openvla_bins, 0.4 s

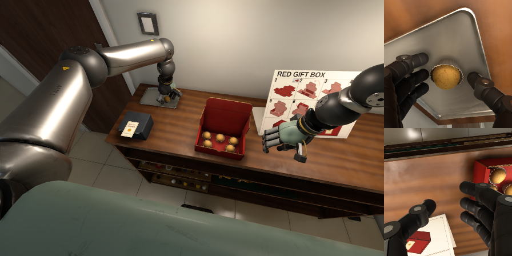R 302 67 529, -11 47 87, -97 -24 0, 31, tips 0 -25 145, 23 24 147, 0 24 147, -23 24 147. L -146 -169 824, -16 38 91, -62 68 -39, 50, tips 0 35 145, 23 -33 146, 0 -33 147, -23 -33 147. Base. Head 11 55. Camera 607, 0 -57 -82

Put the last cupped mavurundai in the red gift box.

128 128 128 128 128 128 63 128 128 128 128 128 128 128 128 128 128 128 128 130 129 128 100 177 172 101 128 128 128 128 128 128 128 128 128 128 128 128 128 128 128 128 128
